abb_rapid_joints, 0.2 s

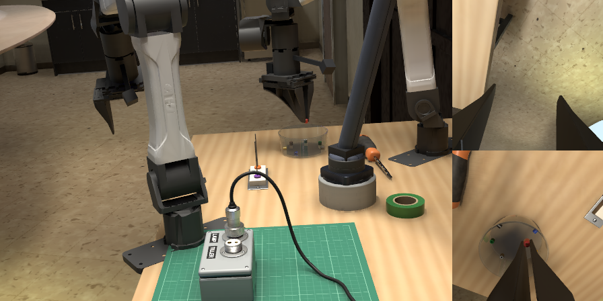R joints 43 6 105 69 87 36, 228 -98 940, -4 3 -100, -12 99 3, 7. L joints 10 2 102 60 83 -17, 361 238 972, 25 -16 -96, 48 88 -3, 75. Camera -750 705 1301, 81 -50 -32, -55 -83 -9
T_ROB_R: MoveAbsJ [42.9,6.4,105.2,69.1,87.3,35.8], vmax, fine, tool0;
T_ROB_R: g_MoveTo 7.0;
T_ROB_L: MoveAbsJ [10.3,2.0,101.7,60.4,83.2,-16.9], vmax, fine, tool0;
T_ROB_L: g_MoveTo 75.0;

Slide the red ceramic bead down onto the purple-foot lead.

T_ROB_R: MoveAbsJ [48.1,6.8,101.3,70.6,89.0,26.4], vmax, fine, tool0;
T_ROB_R: g_MoveTo 2.3;
T_ROB_L: MoveAbsJ [13.2,-4.3,109.3,55.2,78.4,-25.6], vmax, fine, tool0;
